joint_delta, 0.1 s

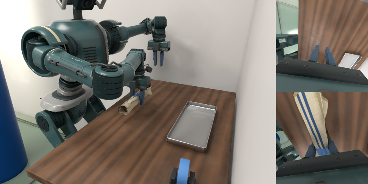R joints 81 11 -90 115 -99 92 15, 301 27 61, 0 0 -100, 100 -2 0, 35. L joints 111 77 -94 136 -75 98 -31, 302 282 177, 1 0 -100, 100 0 1, 23. Torso joints 333. Base. Camera 665 -711 460, -40 83 -39, 90 44 0

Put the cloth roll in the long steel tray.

R501502501484501498482499 B500500500
